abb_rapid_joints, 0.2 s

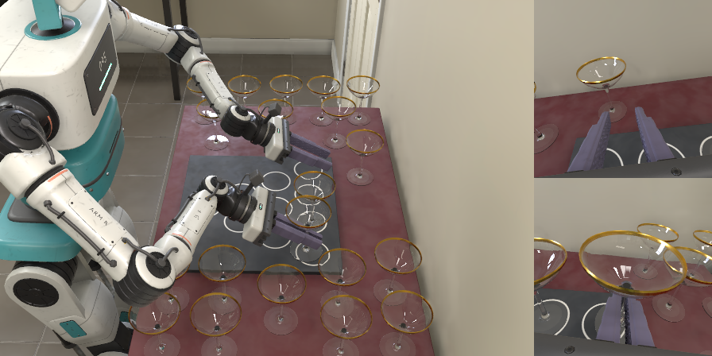R joints 48 24 -88 98 -14 -78 -85, 576 -87 80, 88 -7 -47, -8 -100 0, 7. L joints 44 41 -78 100 -12 -59 -92, 612 194 88, 88 3 -47, 3 -100 0, 40. Torso joints 376. Base. Camera 488 -993 1041, -2 76 -65, 100 2 0
T_ROB_R: MoveAbsJ [47.6,24.4,-88.1,97.9,-13.9,-77.6,-85.4], vmax, fine, tool0;
T_ROB_R: g_MoveTo 6.7;
T_ROB_L: MoveAbsJ [44.0,41.0,-78.0,100.4,-11.8,-59.3,-91.9], vmax, fine, tool0;
T_ROB_L: g_MoveTo 40.0;
Set_torso [376.2];
Set_base [0.0,0.0,0.0];

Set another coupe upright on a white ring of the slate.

T_ROB_R: MoveAbsJ [47.6,24.4,-88.1,97.9,-13.9,-77.5,-85.4], vmax, fine, tool0;
T_ROB_R: g_MoveTo 0.0;
T_ROB_L: MoveAbsJ [45.0,41.4,-76.8,98.2,-10.1,-59.1,-92.0], vmax, fine, tool0;
Set_base [-0.2,0.0,0.0];
